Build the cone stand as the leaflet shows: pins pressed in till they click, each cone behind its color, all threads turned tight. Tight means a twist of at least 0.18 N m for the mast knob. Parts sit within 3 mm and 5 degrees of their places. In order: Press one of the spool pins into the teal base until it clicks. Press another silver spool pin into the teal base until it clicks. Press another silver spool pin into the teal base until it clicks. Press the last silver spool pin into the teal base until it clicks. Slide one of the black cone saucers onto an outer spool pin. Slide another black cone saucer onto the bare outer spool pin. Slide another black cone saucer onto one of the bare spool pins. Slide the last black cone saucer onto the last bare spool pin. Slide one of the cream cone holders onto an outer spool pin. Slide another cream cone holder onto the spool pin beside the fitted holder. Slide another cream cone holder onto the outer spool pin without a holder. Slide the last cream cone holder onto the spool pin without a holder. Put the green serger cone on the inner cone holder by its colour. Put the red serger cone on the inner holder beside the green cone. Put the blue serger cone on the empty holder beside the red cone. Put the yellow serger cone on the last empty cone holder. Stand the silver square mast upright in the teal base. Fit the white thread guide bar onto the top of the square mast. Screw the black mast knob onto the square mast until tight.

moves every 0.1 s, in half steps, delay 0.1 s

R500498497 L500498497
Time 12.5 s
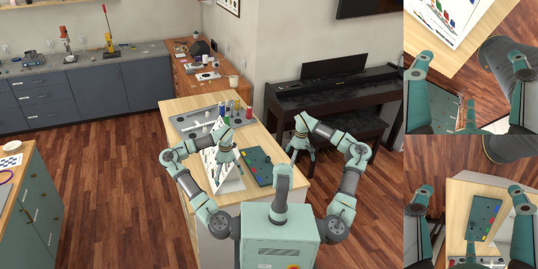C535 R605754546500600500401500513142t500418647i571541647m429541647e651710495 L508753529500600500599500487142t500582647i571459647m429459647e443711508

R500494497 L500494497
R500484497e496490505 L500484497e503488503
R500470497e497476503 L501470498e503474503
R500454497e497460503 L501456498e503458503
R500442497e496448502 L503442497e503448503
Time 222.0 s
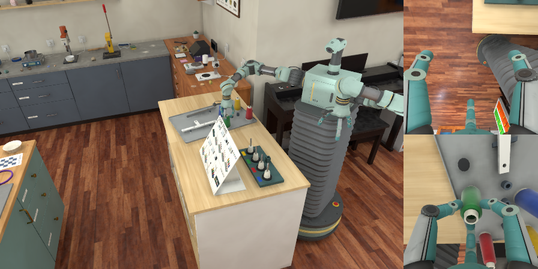C535 R528783711500600499534501594039t500474647i523514647m475515647e580709758 L650713552500600500431500572142t500582647i571459647m429459647e713672528

R504452498t500507497i490494496m510494496
R506424487m510495497
R513404472
R522404445t500508497i489493496m511495496
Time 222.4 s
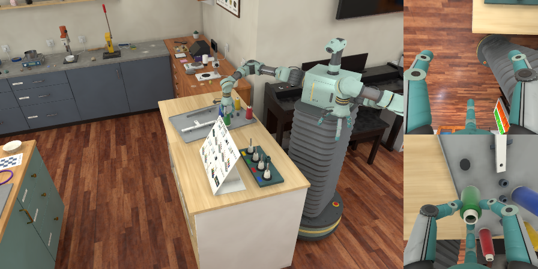C535 R529776710500600499534501594037t500474646i522513646m476514646e580709759 L650713552500600500431500572142t500582647i571459647m429459647e713672528

R528414422t500509497i488493495m513494495
R537432398t500510496i486492494m514493494
R541446384
R546456375
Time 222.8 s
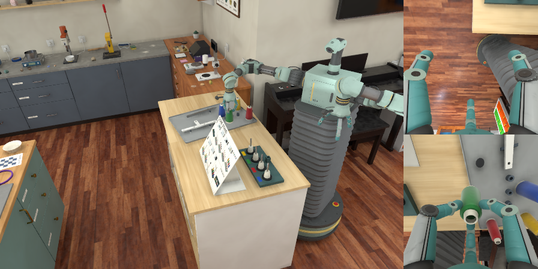C535 R533763698500600499534501594037t500474646i522513646m476514646e577706755 L650713552500600500431500572142t500582647i571459647m429459647e713672528

R549460372
R548462369e441450415
R548462369500500500500
R547462370
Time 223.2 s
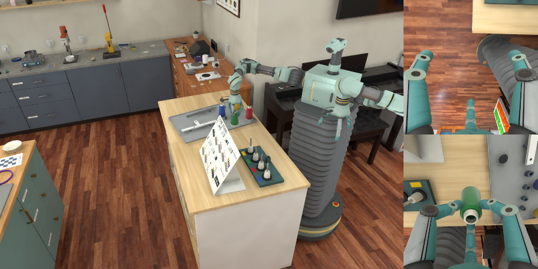C535 R539757677500600500534500594036t500475646i522513646m476514646e568700744 L650713552500600500431500572142t500582647i571459647m429459647e713672528

R547462370
R547462370
R548462369
R548462369
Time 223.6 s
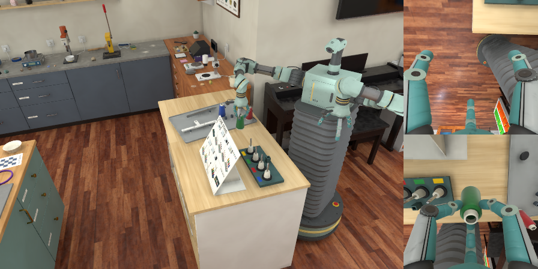C535 R546752656500600500534500594036t500475646i522513646m476514646e559692728 L650713552500600500431500572142t500582647i571459647m429459647e713672528

R548462369
R547462370
R547462370
R547462370
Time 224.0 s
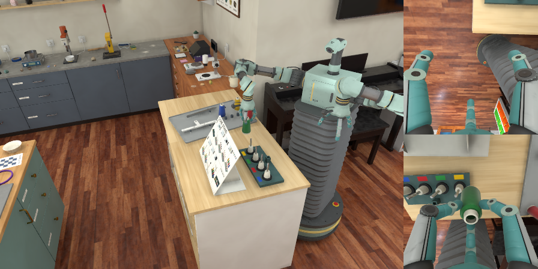C535 R553746635500600500534500594036t500475646i522513646m476514646e554687708 L650713552500600500431500572142t500582647i571459647m429459647e713671528

R549464372
R545470382
R540480395
R532500420
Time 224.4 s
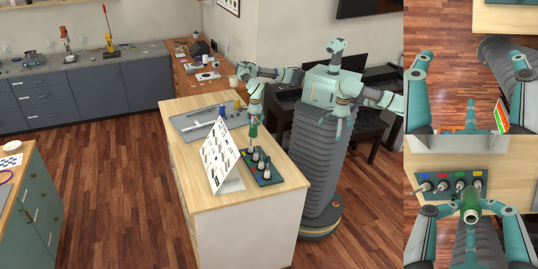C535 R560741615500600500534500594036t500475646i522513646m476514646e553682687 L650713552500600500431500572142t500582647i571459647m429459647e713671528

R523524444
R513540469
R506546487
R503534497
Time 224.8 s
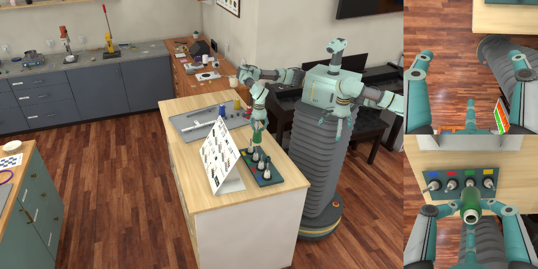C535 R563745605500600500534500594036t500475646i522513646m476514646e554683676 L650713552500600500431500572142t500582647i571459647m429459647e713671528

R503520500
hold
hold
hold
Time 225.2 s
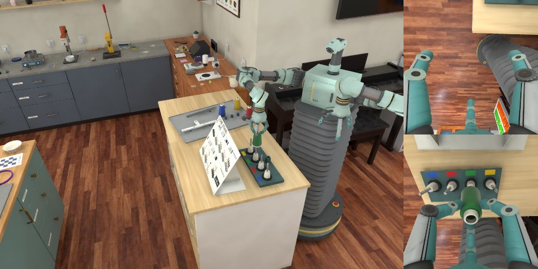C535 R563749605500600500534500594036t500475646i522513646m476514646e554686675 L650713552500600500431500572142t500582647i571459647m429459647e713671528

hold
R499504504
R496510505
R496520505
R499526504m514494494
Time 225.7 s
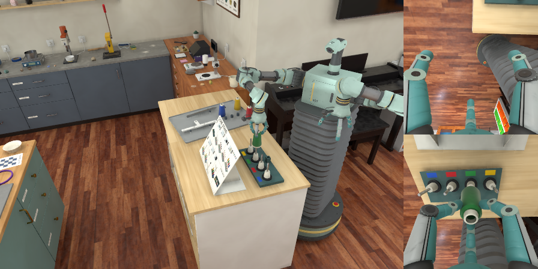C535 R563750605500600500534500594036t500475646i522513646m476514646e553687675 L650713552500600500431500572142t500582647i571459647m429459647e713671528

R500542503
R502560501
R502576501
R502586501
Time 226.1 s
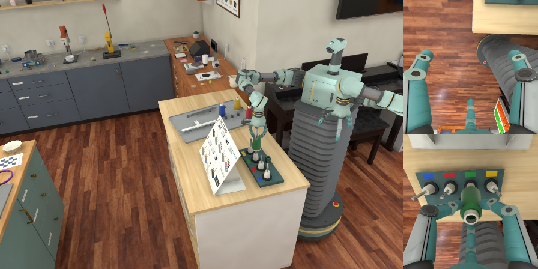C535 R563758605500600500534500594036t500475646i523513646m477514646e553691675 L650713552500600500431500572142t500582647i571459647m429459647e713672528

R503586503
R503580503
R503562503
R502544501t500507498i489494496m510495496
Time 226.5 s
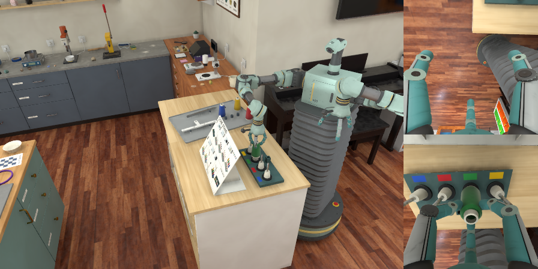C535 R563772605500600500534500594036t500475646i523513646m477514646e552699674 L650713552500600500431500572142t500582647i571459647m429459647e713672528

R502524501t500502499i496498499m504498499
Rt500499500i501500500m499500500
Rt500498500i502501500m498501500
R502500501t500497500i503502500m498502500
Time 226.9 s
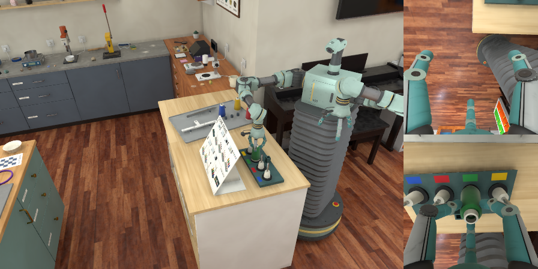C535 R563776605500600500534500594040t500473646i524514647m475515646e552703674 L650713552500600500431500572142t500582647i571459647m429459647e713671528

Rt500496500i503502500m497502500
Rt500493500i507504500m494503500
Rt500493500
hold
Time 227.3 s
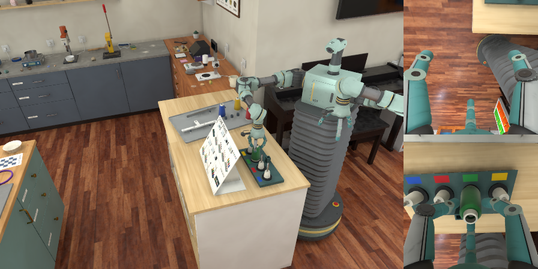C535 R563776605500600500534500594051t500467646i529517647m471517646e552703674 L650713552500600500431500572142t500582647i571459647m429459647e713671528

hold
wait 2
R503476503
R502452504
R501416511
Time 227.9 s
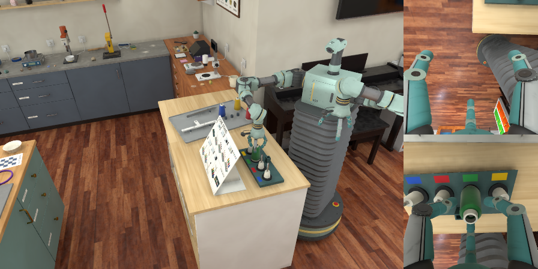C535 R563776605500600500534500594057t500463646i532518647m468518646e552703674 L650713552500600500431500572142t500582647i571459647m429459647e713672528

R502394523
R506384544e501426540
R509386567
R511404594
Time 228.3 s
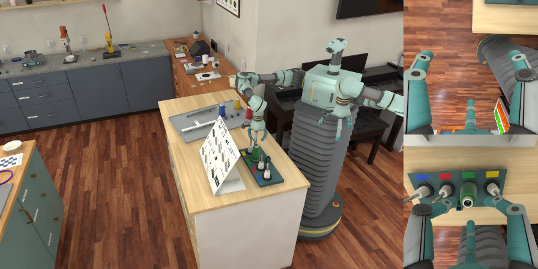C535 R563762608500600499534501594057t500463646i532518647m468518646e552694678 L650713552500600500431500572142t500582647i571459647m429459647e713671528

R512424614
R511448628
R512464637
R514476641
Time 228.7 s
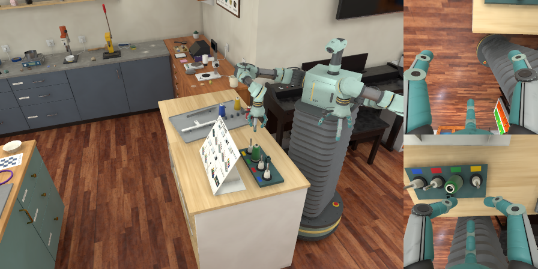C535 R564748624499600499534501594057t500463646i532518647m468518646e552686694 L650713552500600500431500572142t500582647i571459647m429459647e713671527

R514482641
R515484639
R515484639
R516484640
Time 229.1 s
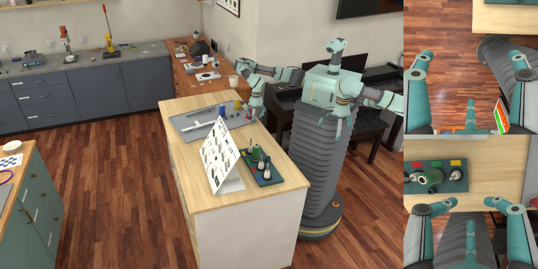C535 R566745646499600499534501594057t500463646i532518647m468518646e556687716 L650713552500600500431500572142t500582647i571459647m429459647e713672527

R516484640
R516484640
R514482641
R514482641
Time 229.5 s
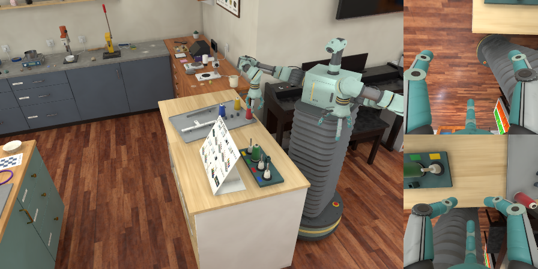C535 R568743669500600499534501594057t500463646i532518647m468518646e565693739 L650713552500600500431500572142t500582647i571459647m429459647e713672527

R515482639
R515484639
R518486639
R516488640e610540583
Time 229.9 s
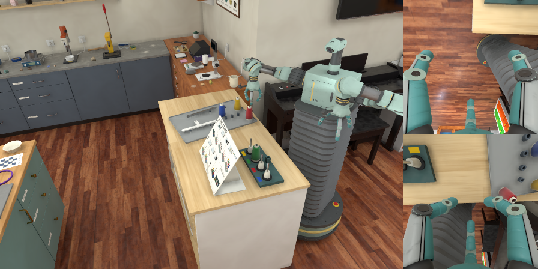C535 R570740691500600499534501594057t500463646i532518647m468518646e579706757 L650713552500600500431500572142t500582647i571459647m429459647e713672527

R516492640e629510588
R516502640e646484587
R515518636e651472575
R512538621504500501500e642468560
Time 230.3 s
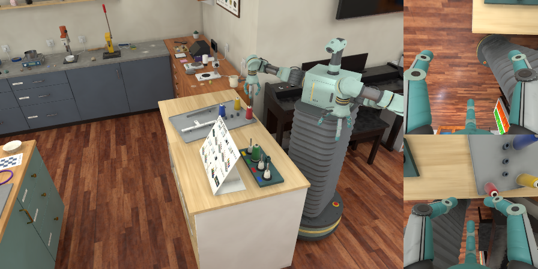C535 R572740713500600498534501594057t500463646i532518647m468518646e599711772 L650713552500600500431500572142t500582647i571459647m429459647e713672527

R510560601
R509580577
R508596556
R506604536e550548508
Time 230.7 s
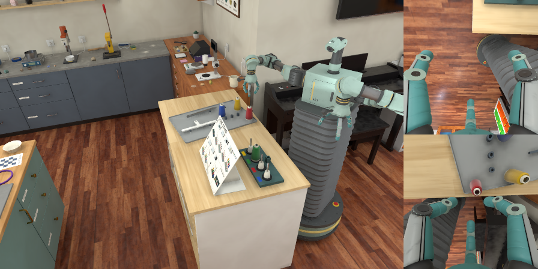C535 R574748731500600500534500594057t500463646i532518647m468518646e620708780 L650713552500600500431500572142t500582647i571459647m429459647e713671527

R506604521
R504592511
R505572504
R503544500
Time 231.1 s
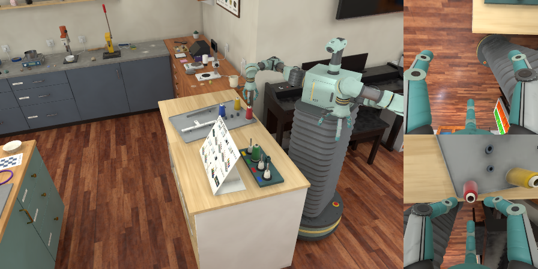C535 R574765735500600500534500594057t500463646i532518647m468518646e627715781 L650713552500600500431500572142t500582647i571459647m429459647e713672527

hold
R503506500
hold
hold
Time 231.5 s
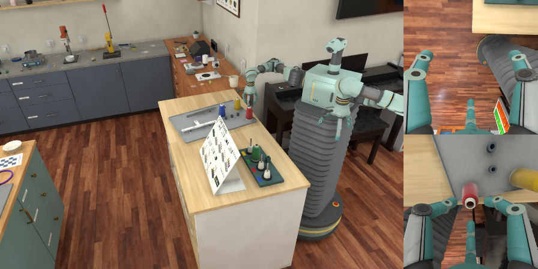C535 R574771736500600500534500594057t500463646i532518647m468518646e628718780 L650713552500600500431500572142t500582647i571459647m429459647e713672527

hold
R504512501
R506528499e503520497
R506544499498500499500
R504550498t500503501i496498500m503498501
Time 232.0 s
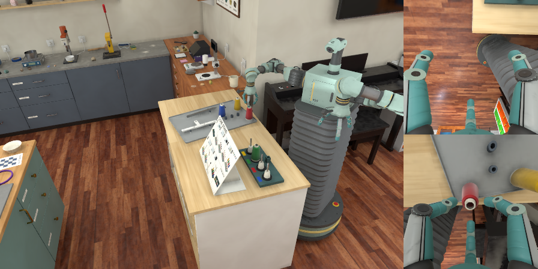C535 R574773736500600500534500594057t500463646i532518647m468518646e628719780 L650713552500600500431500572142t500582647i571459647m429459647e713672527

R504550498t500504501i495497500
R504542498t500504500m504498500
R503528500t500506500i495497500m505497500
Rt500506500i495497500m505497500
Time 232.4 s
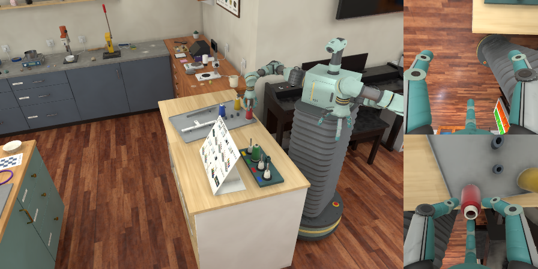C535 R575781735501600500534500594049t500467647i528516647m471517647e629722780 L650713552500600500431500572142t500582647i571459647m429459647e713672527

Rt500505500i495497500m505497500
Rt500506500i495497500m505497500
Rt500501499i498499499m502499499
Rt500505498i493496497m507496497
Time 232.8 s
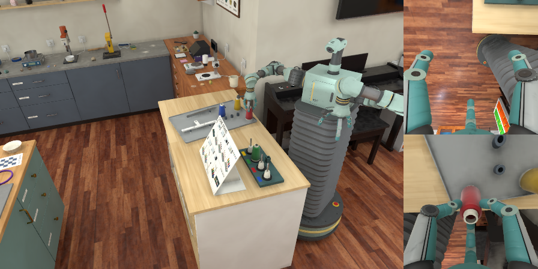C535 R574783735501600500534500594039t500473647i524514647m476514647e629723780 L650713552500600500431500572142t500582647i571459647m429459647e713672527

R504496501t500509496i488493494m512493494
R504476501t500512496i485492494m515492494e502500501
R503452500
R503418500i486492494
R503390500m514492494
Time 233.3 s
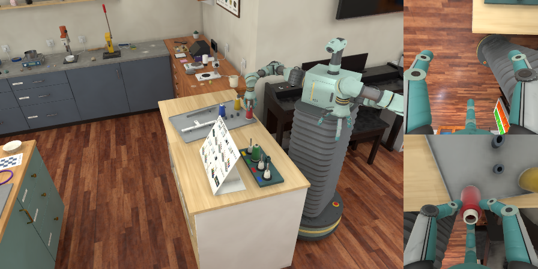C535 R575781735501600500534500594037t500474646i523513646m477513646e629723780 L650713552500600500431500572142t500582647i571459647m429459647e713672527

R504370495e481444508
R502362488e469440503
R502362473e453442497
R500366456500500500500e437440492
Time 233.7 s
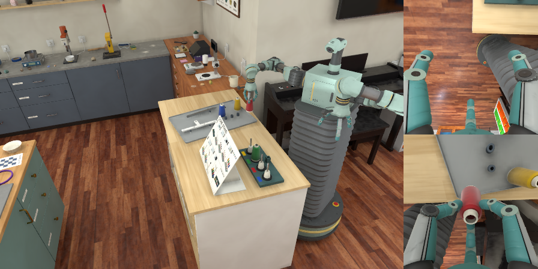C535 R575762735500600500534500594036t500474646i523513646m477513646e627714781 L650713552500600500431500572142t500582647i571459647m429459647e713672527

R500380430e410452480
R500398409e387458467
R499422388e370464453 Le500500500
R498444374e358470437
